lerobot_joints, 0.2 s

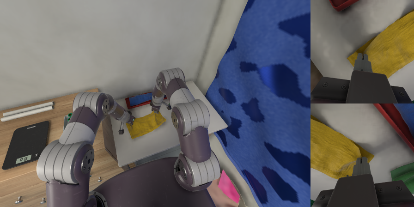R joints 4 46 31 76 1 21 -56, 515 -221 45, 11 0 -99, 77 -63 8, 2. L joints -24 46 31 81 56 6 -71, 494 -24 45, 25 -21 -95, -64 -77 0, 2. Torso joints 736. Base. Head -20 52. Camera 14 -27 828, 58 -21 -79, -34 -94 0
{"right_j1.pos": 4.1, "right_j2.pos": 46.1, "right_j3.pos": 31.2, "right_j4.pos": 76.0, "right_j5.pos": 1.0, "right_j6.pos": 20.5, "right_j7.pos": -56.1, "right_grip.pos": 2, "left_j1.pos": -23.8, "left_j2.pos": 46.0, "left_j3.pos": 30.7, "left_j4.pos": 81.2, "left_j5.pos": 55.6, "left_j6.pos": 6.3, "left_j7.pos": -70.6, "left_grip.pos": 2, "t1.pos": 736.3, "forward.pos": 0.0, "left.pos": 0.0, "turn_left.pos": 0.0, "pan.pos": -20.0, "tilt.pos": 52.0}

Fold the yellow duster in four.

{"right_j1.pos": 4.0, "right_j2.pos": 49.4, "right_j3.pos": 30.4, "right_j4.pos": 73.0, "right_j5.pos": 1.0, "right_j6.pos": 20.8, "right_j7.pos": -56.1, "right_grip.pos": 0, "left_j1.pos": -23.3, "left_j2.pos": 50.5, "left_j3.pos": 26.7, "left_j4.pos": 80.7, "left_j5.pos": 53.3, "left_j6.pos": 6.3, "left_j7.pos": -68.8, "left_grip.pos": 0, "t1.pos": 736.3, "forward.pos": 0.1, "left.pos": 0.0, "turn_left.pos": 0.0, "pan.pos": -20.0, "tilt.pos": 52.0}
